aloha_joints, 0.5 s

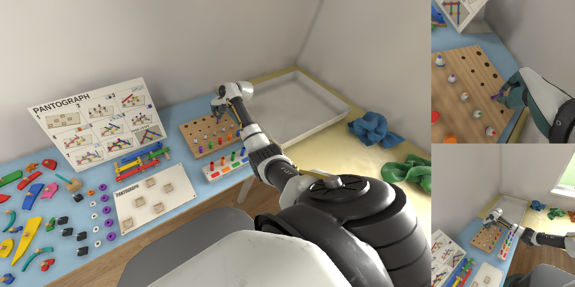R joints 33 20 71 37 -71 -32, 592 -347 78, 0 0 -100, 92 40 0, 0, tips 15 38 125, 16 58 126, 6 43 70, -10 40 62, -21 40 56. Torso joints 361. Base. Head -29 54. Camera 70 -40 702, 50 -28 -82, -48 -88 1
[0.579, 0.356, 1.231, 0.638, -1.242, -0.552, 0.00, 0.015, 0.038, 0.125, 0.016, 0.058, 0.126, 0.006, 0.043, 0.070, -0.010, 0.040, 0.062, -0.021, 0.040, 0.056, 0.361, 0.000, 0.000, 0.000, -0.503, 0.934]

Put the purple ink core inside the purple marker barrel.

[0.584, 0.471, 1.392, 0.854, -1.470, -0.686, 0.00, 0.016, 0.046, 0.123, 0.017, 0.050, 0.124, 0.006, 0.044, 0.067, -0.010, 0.041, 0.059, -0.021, 0.040, 0.054, 0.361, 0.000, 0.000, 0.000, -0.503, 0.932]
